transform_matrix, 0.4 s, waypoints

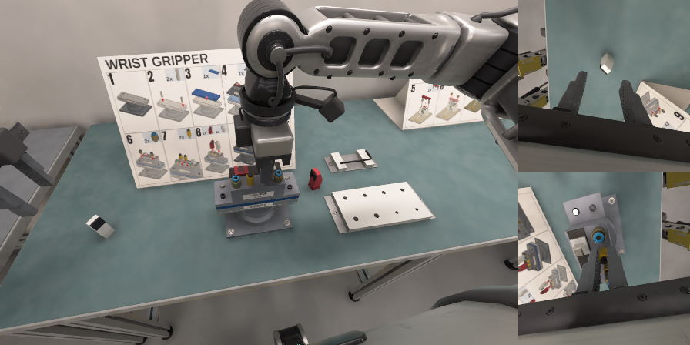R 351 -84 1022, 0 0 -100, -100 7 0, 11. L 379 280 1033, 0 0 -100, 100 -9 0, 46. Base. Head -13 50. Camera 115 -18 1308, 63 -15 -76, -23 -97 0
right matrix: -0.074 -0.997 -0.001 0.351 -0.997 0.074 0.000 -0.084 0.000 0.001 -1.000 1.022; gripper: 0.011
left matrix: 0.085 0.996 0.002 0.379 0.996 -0.085 -0.003 0.280 -0.002 0.003 -1.000 1.033; gripper: 0.046
base: 0.000 0.000 0.000
head: -0.231 0.868

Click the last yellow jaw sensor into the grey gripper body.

right matrix: -0.074 -0.997 0.000 0.351 -0.997 0.074 -0.001 -0.084 0.001 0.000 -1.000 1.017; gripper: 0.000
